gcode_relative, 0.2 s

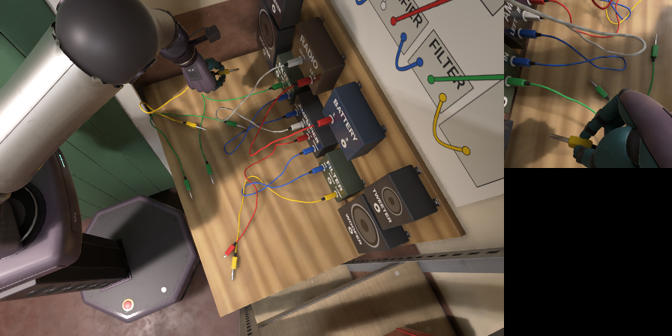R 549 258 146, 59 42 -69, -13 -80 -59, 1, tips 17 35 124, 16 57 126, 6 45 62, -10 43 56, -22 42 51. Base. Camera 404 -233 892, 15 27 -95, 92 -38 4

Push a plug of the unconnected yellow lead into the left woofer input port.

G91 G1 X30.3 Y25.2 Z-10.4 A3.5 B-2.6 C0.2 S0.0
M100 (thumb) 0.8 2.1 -1.9
M100 (index) 0.7 -2.3 -1.1
